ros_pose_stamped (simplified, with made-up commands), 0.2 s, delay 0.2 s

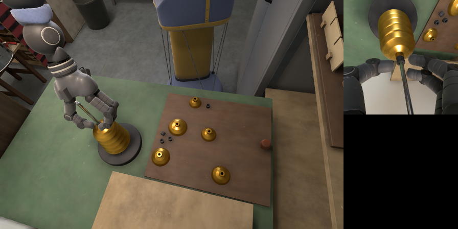R 792 -365 1132, 44 13 -89, 6 98 17, 25, tips 0 -24 159, 15 23 160, -15 22 160. Base. Camera 1039 -103 1624, -47 -7 -88, 5 99 -10
pose: {position: {x: 0.7921, y: -0.3653, z: 1.1320}, orientation: {x: 0.048, y: 0.971, z: 0.075, w: 0.223}}
gripper: {position: 0.0246}
thumb: {thumb_x: 0.0000, thumb_y: -0.0243, thumb_z: 0.1589}
index: {index_x: 0.0152, index_y: 0.0232, index_z: 0.1599}
middle: {middle_x: -0.0152, middle_y: 0.0223, middle_z: 0.1599}
base: {forward: 0.0000, left: 0.0000, turn_left: 0.000}

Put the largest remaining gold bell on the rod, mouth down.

pose: {position: {x: 0.7293, y: -0.3466, z: 1.1410}, orientation: {x: 0.048, y: 0.971, z: 0.075, w: 0.223}}
gripper: {position: 0.0247}
thumb: {thumb_x: 0.0000, thumb_y: -0.0242, thumb_z: 0.1589}
index: {index_x: 0.0152, index_y: 0.0233, index_z: 0.1598}
middle: {middle_x: -0.0152, middle_y: 0.0219, middle_z: 0.1593}
